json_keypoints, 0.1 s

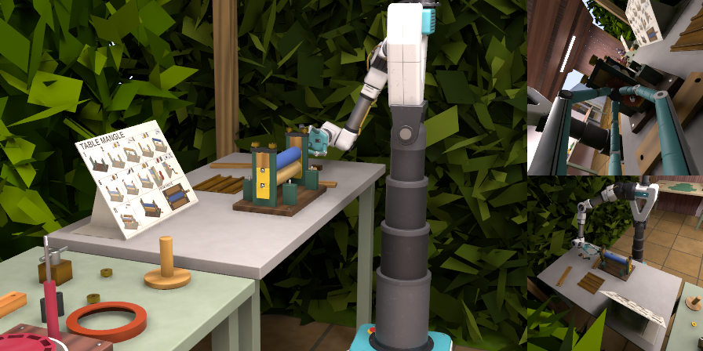R 391 -295 133, 8 100 0, 0 0 -100, 19, tips 0 -15 198, 14 8 199, -15 8 198. Base. Camera -250 2086 634, 31 -92 -24, -95 -31 -1
{"arm": {"points": [381.9, -414.9, 133.5, 390.9, -295.1, 152.7, 390.9, -295.3, 113.6], "thumb": [0.0, -15.3, 198.4], "index": [13.5, 8.1, 198.5], "middle": [-14.5, 8.4, 198.4]}, "base": [0.0, 0.0, 0.000]}

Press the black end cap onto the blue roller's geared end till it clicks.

{"arm": {"points": [384.0, -402.2, 133.7, 393.1, -282.5, 145.6, 393.0, -282.6, 121.4], "thumb": [0.0, -5.4, 195.6], "index": [-2.0, -0.3, 192.5], "middle": [2.0, -0.2, 191.6]}, "base": [0.0, 0.1, 0.000]}
